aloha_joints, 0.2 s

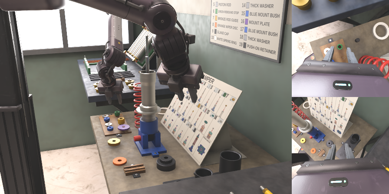R joints 49 65 -69 80 -48 15 -140, 542 -316 302, 29 51 -81, 86 -50 -1, 29. L joints 53 27 -125 87 -63 -49 65, 271 260 96, 12 46 -88, 98 -18 4, 41. Torso joints 944. Base. Camera 424 -1138 575, 0 95 -31, 100 -1 -3
[0.922, 0.469, -2.190, 1.525, -1.103, -0.862, 1.135, 0.37, 0.862, 1.130, -1.201, 1.394, -0.832, 0.266, -2.436, 0.27, 0.944, 0.000, 0.000, 0.000]

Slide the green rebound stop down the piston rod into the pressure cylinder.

[0.876, 0.438, -2.176, 1.443, -1.086, -0.873, 1.013, 0.37, 0.864, 1.129, -1.202, 1.393, -0.833, 0.262, -2.435, 0.27, 0.943, 0.000, 0.000, 0.000]
